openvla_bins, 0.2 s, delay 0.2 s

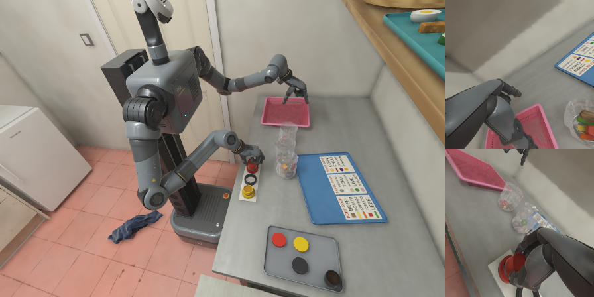R 139 65 957, 13 71 69, 98 -21 3, 35, tips 17 20 124, 26 71 125, 6 71 124, -13 42 58. L 382 -248 1046, 13 71 69, -99 4 15, 69, tips 17 13 122, 29 -101 125, 6 -44 75, -13 -40 66. Base. Camera 780, -13 -71 -69

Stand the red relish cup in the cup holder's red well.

128 131 131 128 128 128 53 128 128 128 128 128 128 128 128 128 128 128 128 128 128 128 128 128 128 184 128 128 128 128 128 128 128 128 128 128 128 128 128 128 128
